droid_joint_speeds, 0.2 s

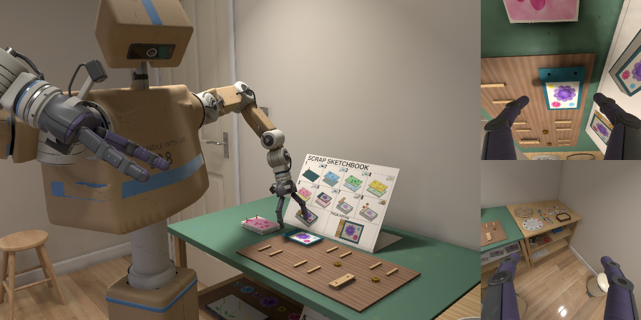R joints 74 124 -39 139 -44 22 -161, 318 -412 481, 80 28 -53, 40 -91 14, 126, tips 0 -74 146, 0 74 147. L joints 17 99 -67 104 -21 5 -21, 244 538 73, 29 -16 -94, 47 88 -1, 104, tips 0 61 146, 0 -60 147. Torso joints 583. Base. Camera 638 -857 597, -39 90 -20, 92 39 -3

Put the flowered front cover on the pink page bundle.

[0.00, 0.00, 0.00, 0.00, 0.00, 0.00, 0.00, 0.00, 0.000, 0.000, 0.000, 0.000, 0.000, 0.000, 0.13, -0.28, 0.34, -0.09, -0.51, -0.18, 0.06, 0.17, 0.000, 0.000, 0.000, 0.000, 0.000, 0.000, 0.000, 0.000, 0.000, 0.00]
